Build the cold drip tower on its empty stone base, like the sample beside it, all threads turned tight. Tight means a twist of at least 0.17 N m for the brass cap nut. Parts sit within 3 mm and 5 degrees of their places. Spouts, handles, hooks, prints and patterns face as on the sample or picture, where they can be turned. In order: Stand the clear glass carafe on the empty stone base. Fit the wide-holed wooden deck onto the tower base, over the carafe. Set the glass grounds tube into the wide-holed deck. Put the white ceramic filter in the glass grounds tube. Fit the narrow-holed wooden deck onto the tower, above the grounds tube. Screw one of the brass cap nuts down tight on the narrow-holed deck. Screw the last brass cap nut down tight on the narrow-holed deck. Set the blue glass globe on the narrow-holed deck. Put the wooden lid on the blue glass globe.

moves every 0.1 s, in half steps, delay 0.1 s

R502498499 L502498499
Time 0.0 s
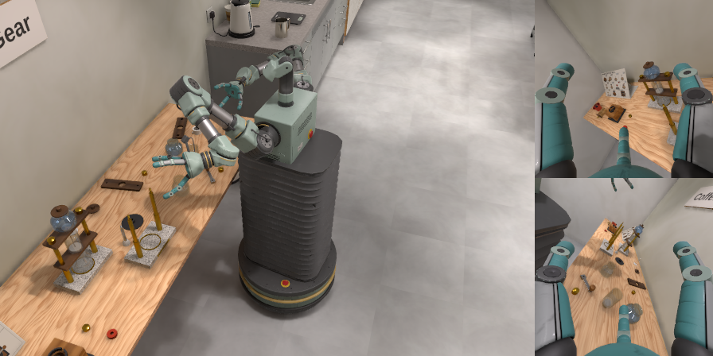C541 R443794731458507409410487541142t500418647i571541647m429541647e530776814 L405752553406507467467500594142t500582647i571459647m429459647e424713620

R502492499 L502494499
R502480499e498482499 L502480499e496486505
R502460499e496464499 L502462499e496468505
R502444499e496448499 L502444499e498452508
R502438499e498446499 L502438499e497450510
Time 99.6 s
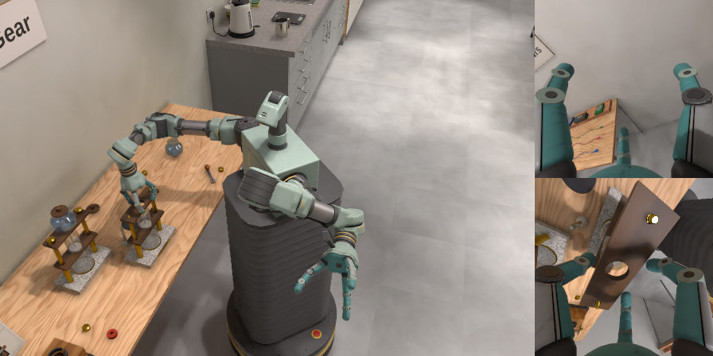C541 R375805571513599495593486466086t500445647i540527646m459527646e387763640 L535734416471507405404500530142t500582647i571459647m429459647e493695472

Rt500501500m496500500
Rt500501500i502500500
hold
hold
R502492501
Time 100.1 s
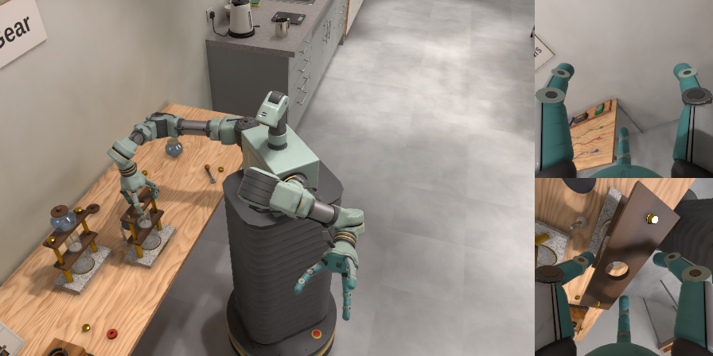C541 R375805571513599495593486466092t500446647i546528646m453527646e387763640 L535734417471507405404500530142t500582647i571459647m429459647e493695472

R502484501t500504500i496497500m504497500
R501468502t500512500i490493500m511494500
R496456507t500512500i490493500m511494500
R484448526t500512500i490494500m510494500
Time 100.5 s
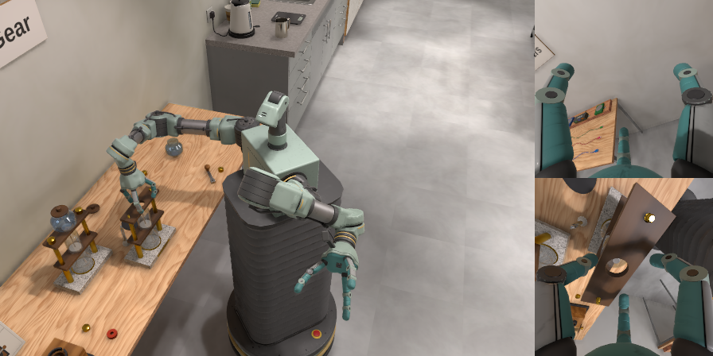C541 R375802571513599495593486466078t500453647i540523646m460524646e387761640 L535734417471507405404500530142t500582647i571459647m429459647e493695472

R468454551t500512500i490494500m510494500
R456484579501500502500t500512500i490494500m510494500
R448518595501498502500t500501499i496498500m504498500
R446546603501498504500t500505499i494497499m505497499
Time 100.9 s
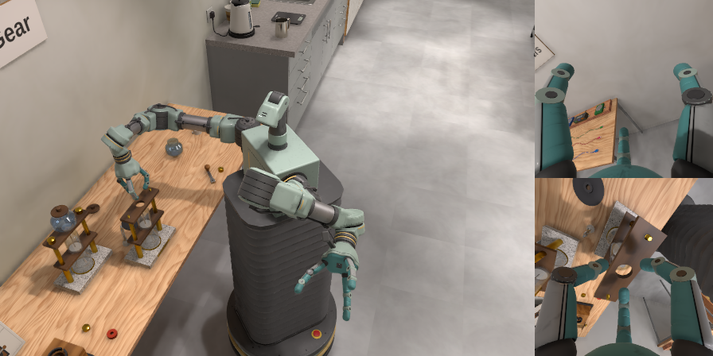C541 R368797582512599495593487466049t500468647i528516646m472517646e389757647 L535734416471507405404500530142t500582647i571459647m429459647e493695472

R447554605501498504500t500504500i498499500m502499500
R449554606503498505500t500504500i496498500m503498500
R453552607503498505500i498499500
R457552608503498505500t500506498i491495497m508495497
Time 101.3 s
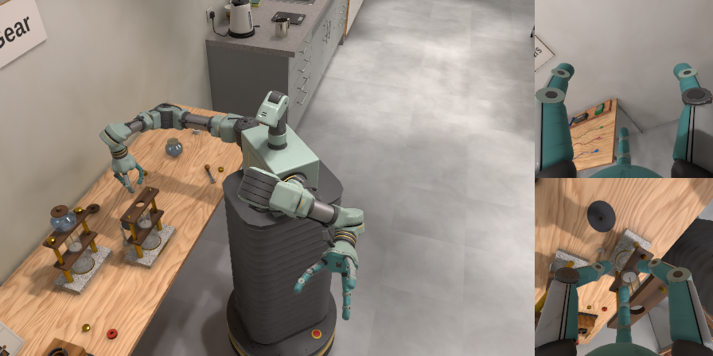C541 R358807601510599496594489468043t500471646i525514646m474515646e393765659 L535734417471507405404500530142t500582647i571459647m429459647e493695472

R461554609t500501500i499499500m501499500
R465554611503498505500t500505498i494497498m506497498e531546549
R467554611t500498501i503502502m498501502
R470552612503498505500
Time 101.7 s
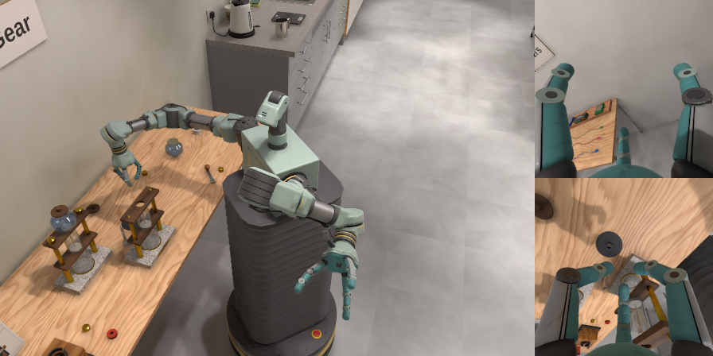C541 R351817620508600497595492469033t500475645i520512645m479512645e398772668 L535734417471507405404500530142t500582647i571459647m429459647e493695472

R473552611503500505500
R477552612502498507500
R479552613
R483552614501498504500
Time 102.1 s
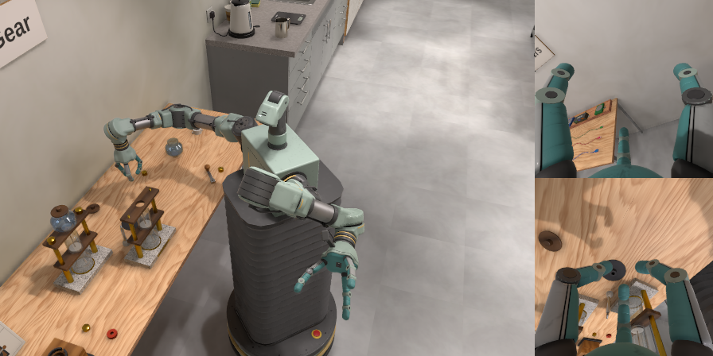C541 R346827640505600498595495469039t500472646i524514647m477513647e404777676 L535734417471507405404500530142t500582647i571459647m429459647e493695472

R484552614503498505500
R488552616
R493552615503498505500
R497552616503498505500
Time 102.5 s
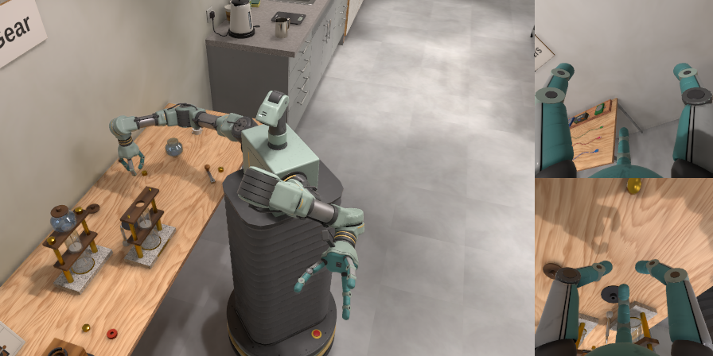C541 R343837661503600499595497470039t500472646i524514647m476513647e409779681 L535734417471507405404500530142t500582647i571459647m429459647e493695472

R498552616502498507500
R500554613
R502556605
R504560578501500502500
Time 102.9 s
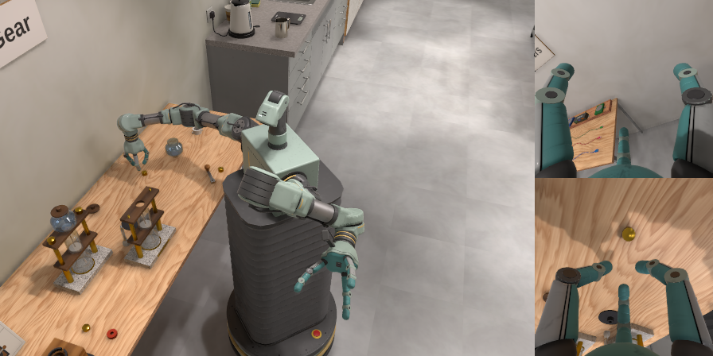C541 R342848681501600499596499471039t500472646i524514647m476513647e412782684 L535734417471507405404500530142t500582647i571459647m429459647e493695472

R502558549
R502546521
R502528507
hold
